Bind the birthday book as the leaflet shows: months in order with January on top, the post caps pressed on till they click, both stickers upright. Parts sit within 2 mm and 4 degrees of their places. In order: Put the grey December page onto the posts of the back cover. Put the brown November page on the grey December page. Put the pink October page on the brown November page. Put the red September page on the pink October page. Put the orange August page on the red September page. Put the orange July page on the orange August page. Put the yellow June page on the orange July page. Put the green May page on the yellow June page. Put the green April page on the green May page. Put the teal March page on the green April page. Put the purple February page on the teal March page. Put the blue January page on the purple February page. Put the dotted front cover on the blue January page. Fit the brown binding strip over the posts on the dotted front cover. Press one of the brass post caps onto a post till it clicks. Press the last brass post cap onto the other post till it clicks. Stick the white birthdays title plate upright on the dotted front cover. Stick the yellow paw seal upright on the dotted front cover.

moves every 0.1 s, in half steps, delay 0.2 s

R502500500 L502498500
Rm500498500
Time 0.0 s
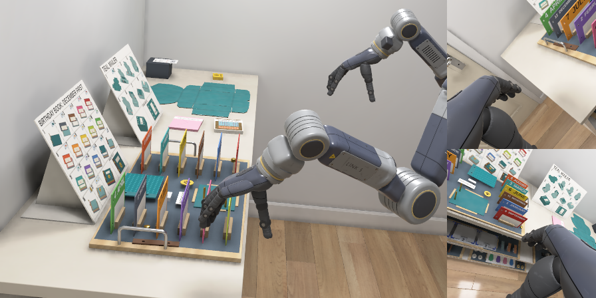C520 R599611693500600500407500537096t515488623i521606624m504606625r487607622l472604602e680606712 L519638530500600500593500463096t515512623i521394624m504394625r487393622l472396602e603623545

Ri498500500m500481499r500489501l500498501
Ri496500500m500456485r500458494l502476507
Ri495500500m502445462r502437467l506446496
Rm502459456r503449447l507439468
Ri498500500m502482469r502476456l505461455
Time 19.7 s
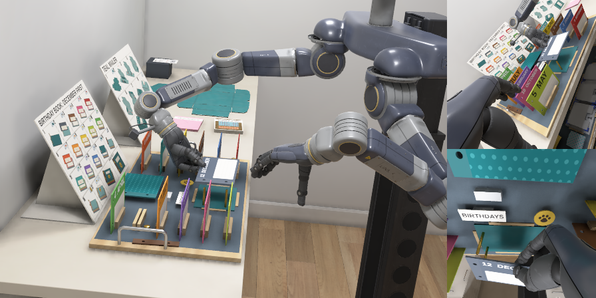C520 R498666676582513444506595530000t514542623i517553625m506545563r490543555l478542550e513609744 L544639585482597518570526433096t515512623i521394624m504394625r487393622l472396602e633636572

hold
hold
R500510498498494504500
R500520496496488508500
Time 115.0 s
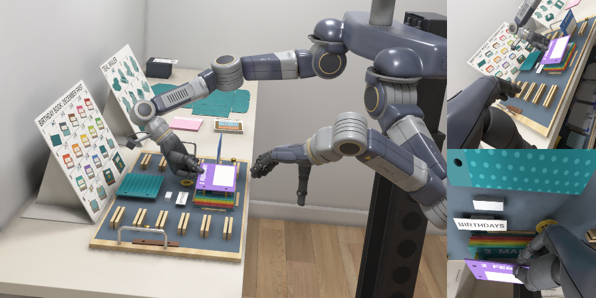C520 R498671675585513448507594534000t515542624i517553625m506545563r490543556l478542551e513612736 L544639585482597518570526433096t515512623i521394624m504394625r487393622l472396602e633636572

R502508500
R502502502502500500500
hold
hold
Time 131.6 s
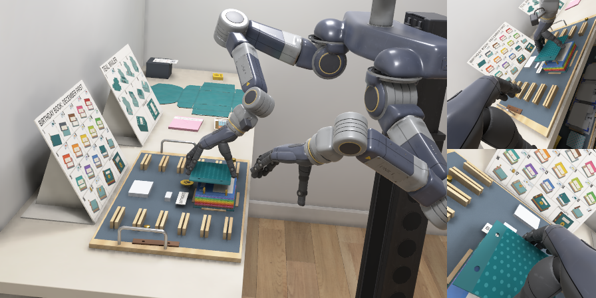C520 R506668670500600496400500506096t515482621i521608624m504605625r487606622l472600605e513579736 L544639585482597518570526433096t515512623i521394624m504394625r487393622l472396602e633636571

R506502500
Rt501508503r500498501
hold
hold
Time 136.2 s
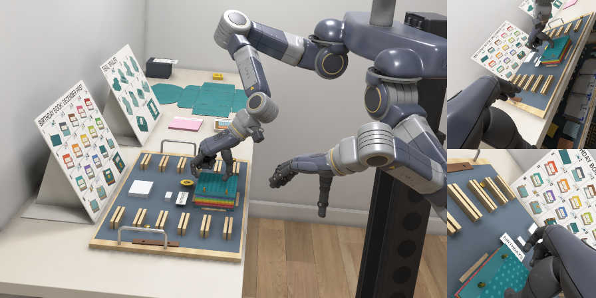C520 R504668659491599511403493479038t515509619i516580613m506543574r490540566l479539560e514578723 L555639571481597518570526433096t515512623i521394624m504394625r487393622l472396602e639635573

R493504417511468513500t500507498i500498499e516514437 L502498504
R495502414511468513500t500503498i501494498m500500499r500500499l500500499e518516439
R497500410511468513500t500499499i501497500m500501500r499500500l500499500e522518437
R499500410511468513500t500501500i500498501m500500501l500499500e526518437
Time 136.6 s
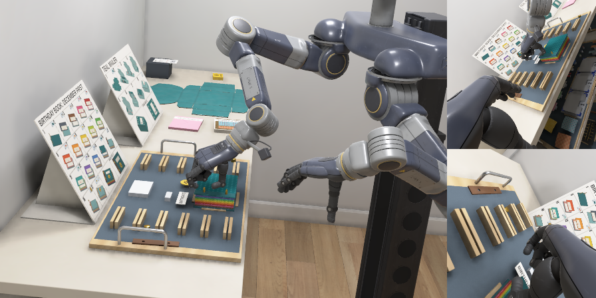C520 R501669641478596518412488455022t517521607i516573608m506543574r490540566l479539560e517581709 L558639567482597518570526433096t515512623i521394624m504394625r487393622l472396602e640634573

R499500412509466513500t500502500m500500501l500500501
R499500414509466513500t500504499i500495498m500500499r500501499l500501499e519538457
R497502420511468513500t500501500i500500499m500500499r501500500l500501500
R496506430511468515500i500501500
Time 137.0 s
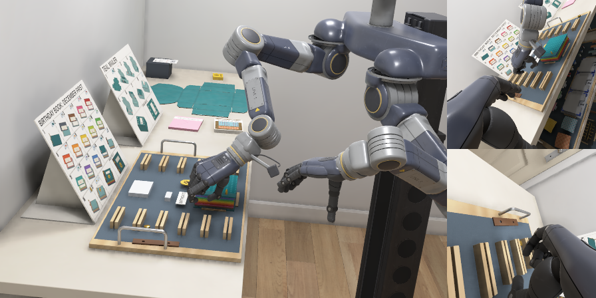C520 R499670621465592519427486433019t516523606i517570608m506544575r490540566l479539560e522585695 L558639567482597518570526433096t515512623i521394624m504394625r487393622l472396602e640634573

R494508438511468515500
R489512447511468513500
R482518461511468513500e509538488 Le498502500
R475524475511468515500
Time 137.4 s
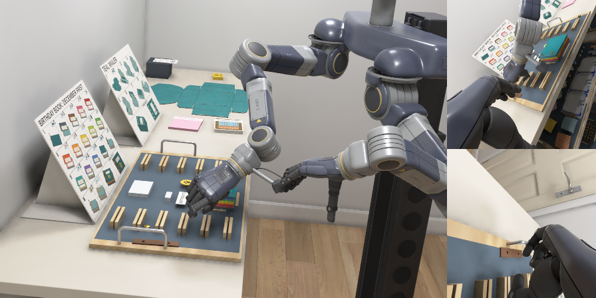C520 R498671604451585518447487416018t516524606i517569607m506544574r491540566l478539560e527592687 L558639568482597518570526433096t515512623i521394624m504394625r487393622l472396602e640634573

R471530486513470515500
R470532496513470515500e495540510
R474534504513470515500
R475532511513474513500
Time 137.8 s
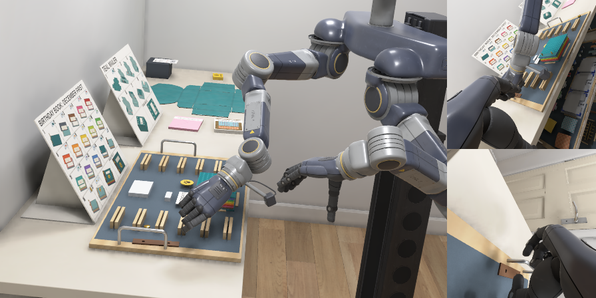C520 R491677596437577513473494404018t516524606i517570607m506544574r491540566l478540560e529601685 L558639568482597518570526433096t515512623i521394624m504394625r487393622l472396602e640634573

R485518509510484509500
hold
hold
hold
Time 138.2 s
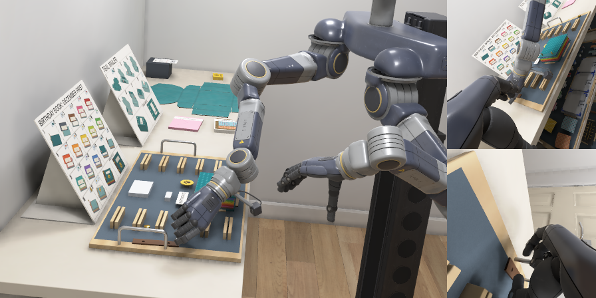C520 R486682597429570508488500401018t516524606i517570607m506544574r491540566l478540560e528604687 L558639568482597518570526433096t515512623i521394624m504394625r487393622l472396602e640634573

R502498502
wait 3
L502498502
hold
hold
R496506502
R494516500
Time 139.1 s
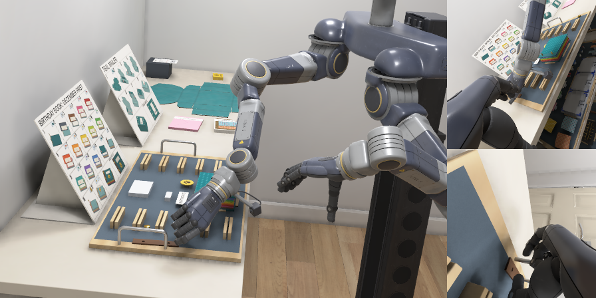C520 R486682597430571508488500401018t516524606i517570607m506544574r491540566l478540560e528604687 L558639568482597518570526433096t515512623i521394624m504394625r487393622l472396602e640634573

R494518500
R496514502
R498512504e502522506
R500508504
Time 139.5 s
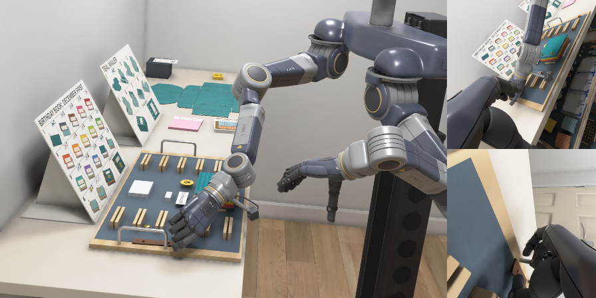C520 R485686597430571508488500401018t516524606i517570607m506544574r491540566l478540560e529608686 L558639567482597518570526433096t515512623i521394624m504394625r487393622l472396602e640634573

R498504504
hold
Rt501500500
hold
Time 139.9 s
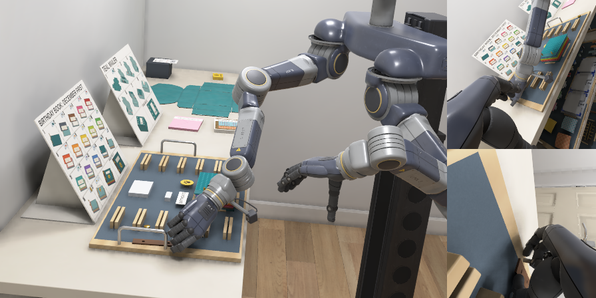C520 R485687597430570508488500401018t516524606i517569607m506544574r491540566l478540560e529610686 L558639568482597518570526433096t515512623i521394624m504394625r487393622l472396602e640634573

Ri500501501
hold
Rt501504500i500497501
R502502504t501505500i500496500
Ri501495500
Ri501495500
Ri501495500
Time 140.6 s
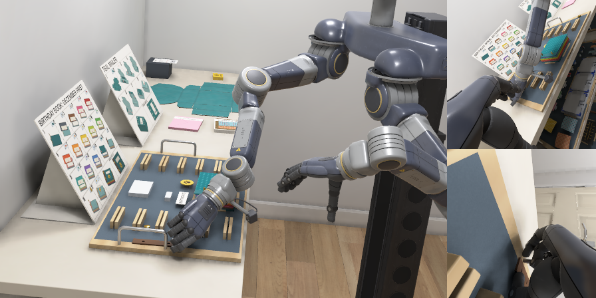C520 R484687597429570508488500401013t517527606i517567608m506544574r491540566l478540560e529610686 L558639568482597518570526433096t515512623i521394624m504394625r487393622l472396602e640634573

Rt500502500i500495500
Rt500502500i500495500
Rt500503500i500495500
R504504504t500499500i500499500
